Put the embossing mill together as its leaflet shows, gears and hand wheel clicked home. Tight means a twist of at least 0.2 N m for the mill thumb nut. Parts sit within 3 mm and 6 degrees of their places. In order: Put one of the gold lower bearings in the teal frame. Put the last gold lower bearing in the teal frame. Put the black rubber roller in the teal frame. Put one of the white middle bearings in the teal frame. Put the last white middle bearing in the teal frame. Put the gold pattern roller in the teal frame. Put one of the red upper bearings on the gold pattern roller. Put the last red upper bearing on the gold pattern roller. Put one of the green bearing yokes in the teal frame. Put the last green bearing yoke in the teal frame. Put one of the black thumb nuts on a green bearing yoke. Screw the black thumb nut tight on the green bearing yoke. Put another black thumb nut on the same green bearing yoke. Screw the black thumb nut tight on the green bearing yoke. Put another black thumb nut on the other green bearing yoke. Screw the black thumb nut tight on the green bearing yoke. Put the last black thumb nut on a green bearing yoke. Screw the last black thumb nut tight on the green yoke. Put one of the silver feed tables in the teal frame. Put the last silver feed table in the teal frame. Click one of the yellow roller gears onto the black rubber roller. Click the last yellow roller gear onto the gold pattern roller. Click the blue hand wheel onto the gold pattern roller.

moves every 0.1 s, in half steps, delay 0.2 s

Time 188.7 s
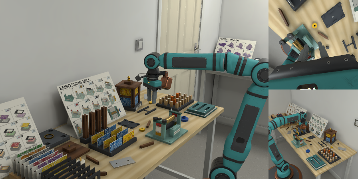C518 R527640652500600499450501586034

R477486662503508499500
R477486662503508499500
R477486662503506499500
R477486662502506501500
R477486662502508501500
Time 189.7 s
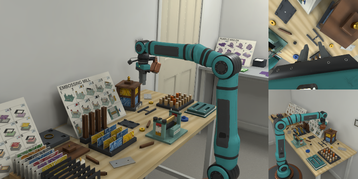C518 R517634716500600499459501591034

R476488659502506501500
R476492659502506501500
R476512653502506501500
R478544641502508501500
R484582613
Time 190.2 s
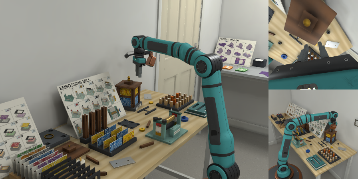C518 R512632749500600499463501593034

R487618578
R493640544
R498654518
R501644504
R501622498
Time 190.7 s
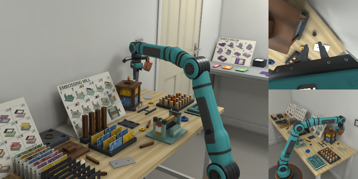C518 R509656769500600500466500594034

R501586496
R499554496
R501528496
R501514498
R501504498
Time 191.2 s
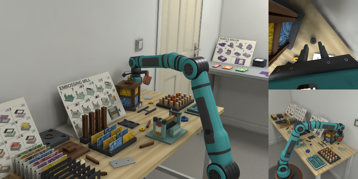C518 R509674769500600500466500594034

hold
hold
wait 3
R499496496
hold
hold
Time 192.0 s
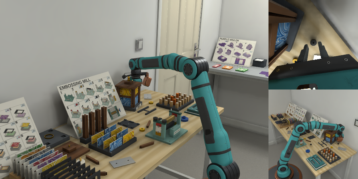C518 R509675769500600500466500594034

hold
hold
R503516497
R503532497
R503540497
R501532496
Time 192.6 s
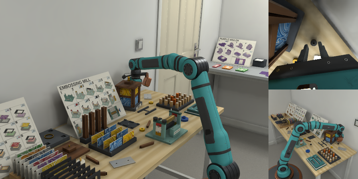C518 R509678768500600500466500594034

R501518496
R501508496
hold
hold
R501498498500502500466
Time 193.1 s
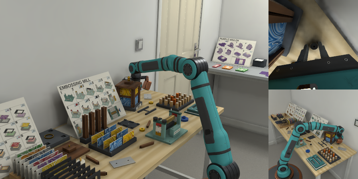C518 R509682768500600500466500594034

hold
hold
hold
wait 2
R501444498
R501392498
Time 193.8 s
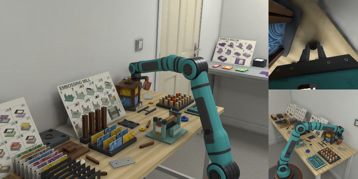C518 R509683768500600500467500594024

R501348498
R501336496500498500500
R503338491500496500500
R509340480500490500500
R521356452500472500500
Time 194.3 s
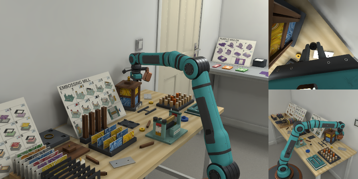C518 R509656768500600500466500594024

R535380419500454500500
R549424386500434500500
R556466365500422500500
R562496354500414500500
R563510351500412500500
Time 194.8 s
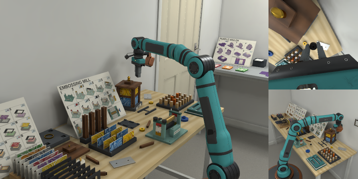C518 R516635752500600500437499577024

R564514349500412500500
R564514349500412500500
R564514349500412500500
R565514347500412500500
R564514349500412500500
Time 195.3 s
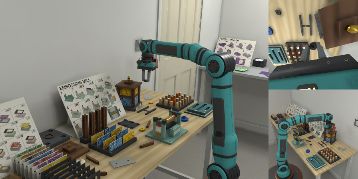C518 R529638721499600500403499525024

R564514349498410499500
R564514349498410499500
R564514349498410499500
R564514349500412500500
R564514349500412500500
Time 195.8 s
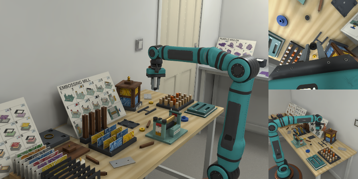C518 R541641693500600500406500467024

R564516349500412500500
R564520355498414499500
R555528375498426499500
R543534401497442501500
R526532437497462501500
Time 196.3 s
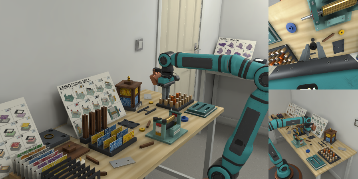C518 R554645662500600501443501418024

R514526467
R507516487
R504508495500498500500
hold
hold
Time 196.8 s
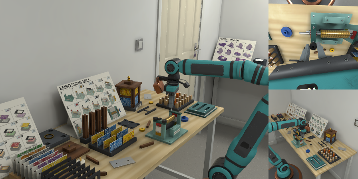C518 R558651652500600500462500407024

hold
hold
hold
R500500500
R502500501
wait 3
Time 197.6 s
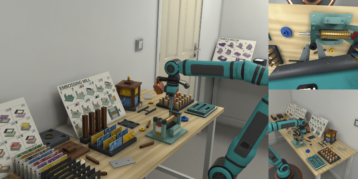C518 R558651652500600500463500407024

hold
R500500500
R500504500
R500506500
R503508499
R503510499
R503512499
R502512501
